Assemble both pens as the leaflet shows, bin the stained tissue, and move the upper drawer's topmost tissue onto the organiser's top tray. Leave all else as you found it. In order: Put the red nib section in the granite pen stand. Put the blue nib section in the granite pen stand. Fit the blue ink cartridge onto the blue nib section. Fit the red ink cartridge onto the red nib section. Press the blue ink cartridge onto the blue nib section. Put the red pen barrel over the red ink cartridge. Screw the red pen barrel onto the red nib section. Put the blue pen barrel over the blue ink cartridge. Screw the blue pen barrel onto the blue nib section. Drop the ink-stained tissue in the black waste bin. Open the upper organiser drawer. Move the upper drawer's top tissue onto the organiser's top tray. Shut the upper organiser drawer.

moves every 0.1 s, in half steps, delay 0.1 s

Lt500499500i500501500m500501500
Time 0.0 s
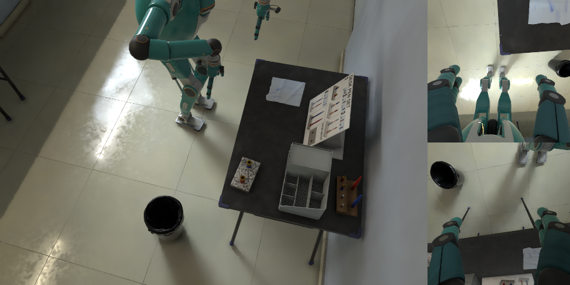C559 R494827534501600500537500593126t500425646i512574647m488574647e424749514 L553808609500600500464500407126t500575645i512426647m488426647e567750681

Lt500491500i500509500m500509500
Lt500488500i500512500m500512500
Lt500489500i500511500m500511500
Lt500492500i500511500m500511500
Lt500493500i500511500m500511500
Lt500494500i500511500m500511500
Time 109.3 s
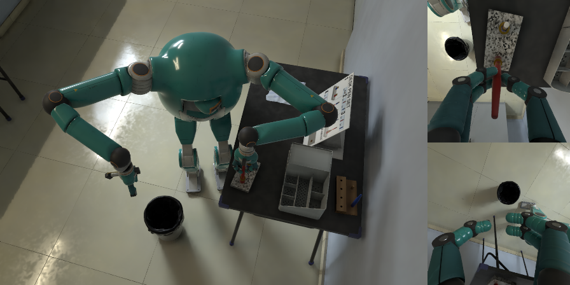C559 R412832407500600500479500598021t500480629i512519630m488518630e355751450 L524828421498600497592501462005t500511645i512490647m488489646e596771448

L497500497500618500500
L496500498500618500500
L496500498500618500500
L496500498500618500500e496498495
L497500500500618500500
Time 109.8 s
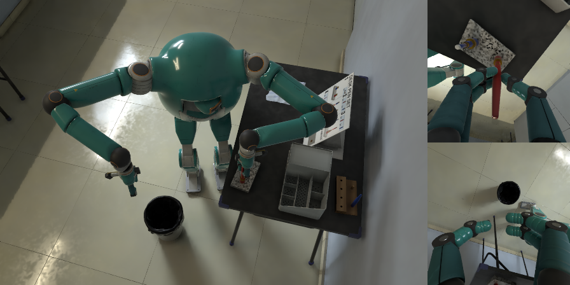C559 R412832407500600500479500598021t500480629i512519630m488518630e355751450 L524828420496600501507501400005t500511645i512490647m488489646e595772447

L496500501498620501500
L497502503498618501500
L497500503500618500500
L497500503500618500500e491496492
L498500504500620500500
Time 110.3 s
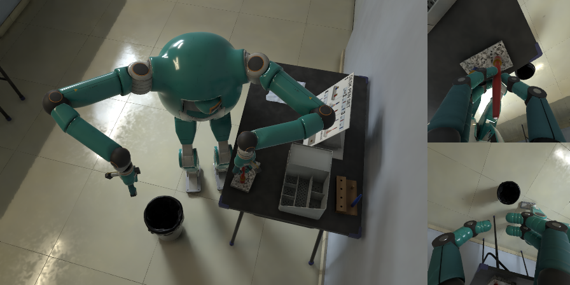C559 R412832407500600500479500598021t500480629i512519630m488518630e355751450 L523828421498600504414501449005t500511645i512490647m488489646e593772445

L499500506500618500500
L501500504500618500500
L500500503500618500500
L501500502500618500500e497494497
L503500503500618500500
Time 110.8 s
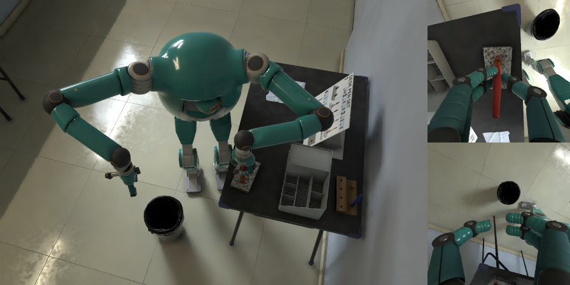C559 R412832407500600500479500598021t500480629i512519630m488518630e355751450 L523828422503600503417501555005t500511645i512490647m488489646e591772444

L503500503500618500500
L504500502501618502500
L506502501501618502500
L504502499500618500500e508492506
L503500500500618500500
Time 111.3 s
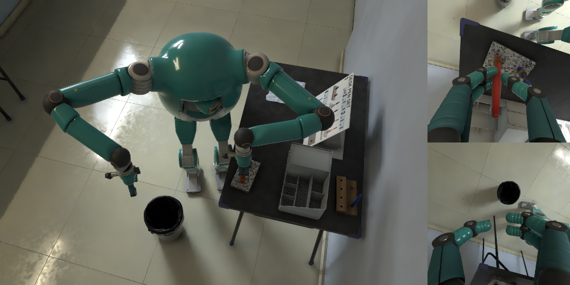C559 R412832407500600500479500598021t500480629i512519630m488518630e355751450 L524829422503600499524501597005t500511645i512490647m488489646e593771445

L503500500500618500500
L503500497500610500500
L503500497500570500500
hold
hold
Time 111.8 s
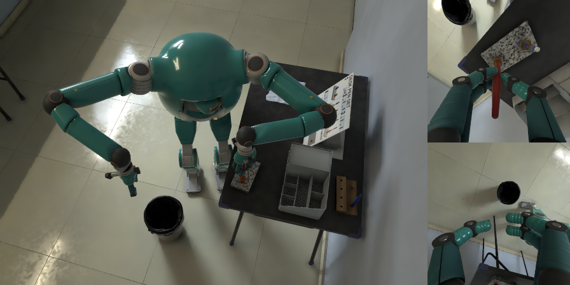C559 R412832407500600500479500598021t500480629i512519630m488518630e355751450 L524829422501600496588501547005t500511645i512490647m488489646e594771446

hold
Lt500497499i500503499m500502499
Lt500501500i500501500m500501500
Lt500502500i500498500m500498500
Lt500503500i500497500m500497500
Lt500503500i500496500m500496500
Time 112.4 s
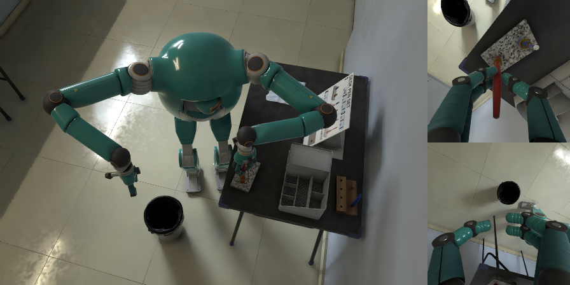C559 R412832407500600500479500598021t500480629i512519630m488518630e355751450 L524829422501600496589501546008t500513646i512489647m488488646e594771446

hold
Li500497500m500497500
Lm500499500
L498500501500476500500
L498500501500430500500
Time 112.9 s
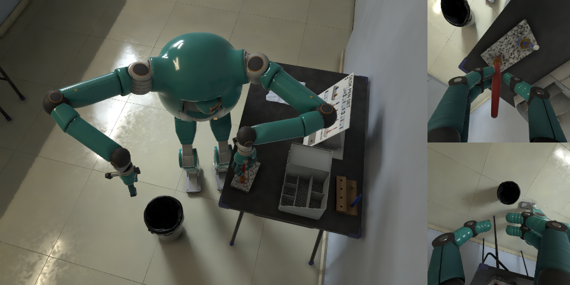C559 R412832407500600500479500598021t500480629i512519630m488518630e355751450 L524829422501600496586501552015t500516646i512485647m488485646e594771446

L497500503500396500500e488498492
L497500503500386500500
L496500501500386500500
L497502500500386500500t500501500
L496500498500386500500e492498494
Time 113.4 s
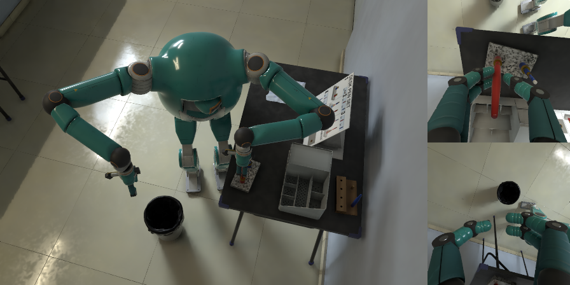C559 R412832407500600500479500598021t500480629i512519630m488518630e355751450 L524829422504600499500501600015t500516646i512484647m488485646e592772444

L496500498500386500500
L497500497500386500500
L499500498500386500500
L499500498500386500500
L497500497500386500500e501496502
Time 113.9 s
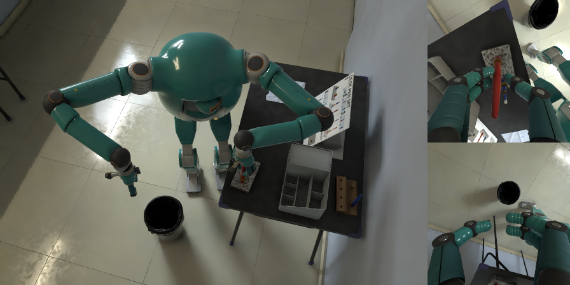C559 R412832407500600500479500598021t500480629i512519630m488518630e355751450 L523829422502600503412501548016t500517646i512484647m488485646e592773444

L499500496500386500500
L502498496500386500500
L500500497500410500500
L500500497500456500500
L500500500
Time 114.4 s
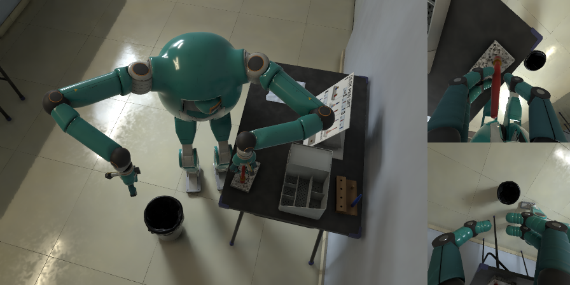C559 R412832407500600500479500598021t500480629i512519630m488518630e355751450 L523829421499600504405501468016t500517646i512484647m488485646e592772445

hold
hold
Lt500495500i500506500m500505500
hold
Lt500495500i500506500m500505500
Lt500495500i500506500m500505500
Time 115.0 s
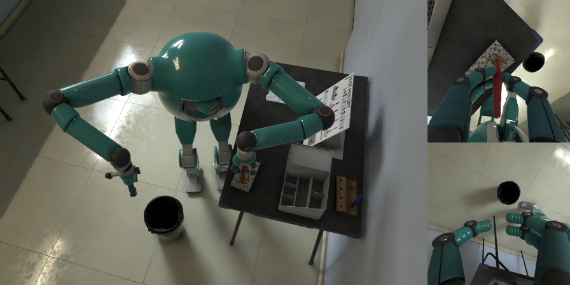C559 R412832407500600500479500598021t500480629i512519630m488518630e355751450 L523829421499600504406500466007t500513646i512489648m488489647e593772445

Lt500498499i500502499m500501500
Lt500495498i500504498m500503499
Lt500493496i500506496m500505497
hold
L500500500500526500500t500492497i500506498m500505498
L500500503500572500500
L498500504500606500500e495496494
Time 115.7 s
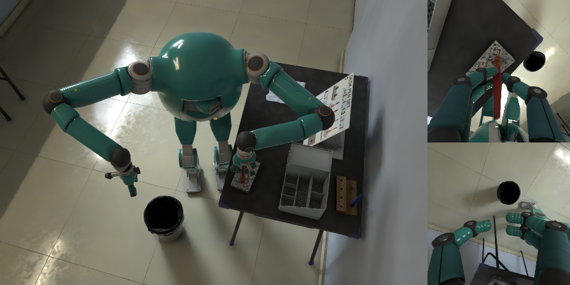C559 R412832407500600500479500598021t500480629i512519630m488518630e355751450 L523829421499600504404501474005t500512645i512490646m488490646e593772445

L498500504500616500500
L500500503500616500500
L503500503500616500500
L503500503500616500500
L503500503500616500500e503494503
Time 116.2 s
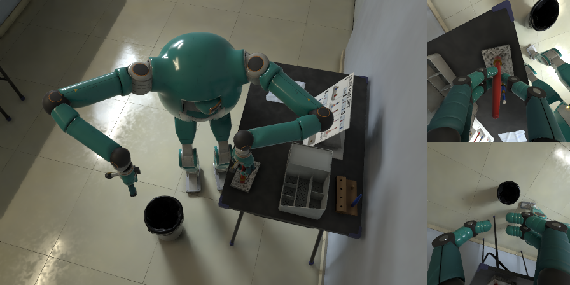C559 R412832407500600500479500598021t500480629i512519630m488518630e355751450 L523829422503600502429501570005t500511645i512490647m488489647e591772443

L504502502500616500500
L503502500500618500500
L503500500500616500500t500496498i500505498m500504498
L504500499500616500500t500495498m500504499
L504500499500590500500t500496498m500502499
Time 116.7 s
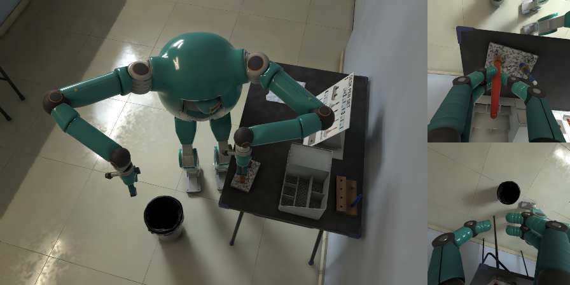C559 R412832407500600500479500598021t500480629i512519630m488518630e355751450 L524829422504600498530501595004t500511645i512489647m488491646e593772445

L502500499502544499500i500508497m500500501e504492502
L500500500502512499500m500498500
Li500509497
Lt500494498i500510497m500499500
Lt500497499i500505498
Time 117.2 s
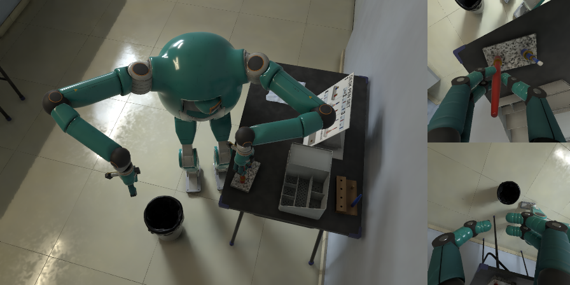C559 R412832407500600500479500598021t500480629i512519630m488518630e355751450 L524829422503600497566500575004t500511645i512488648m488493645e593771445

Lt500501500i500501500m500501500
Lt500502500i500498500m500499500
Lt500503500i500497500m500497500
Lt500504500i500496500m500495501
Lt500506500i500494500m500490501
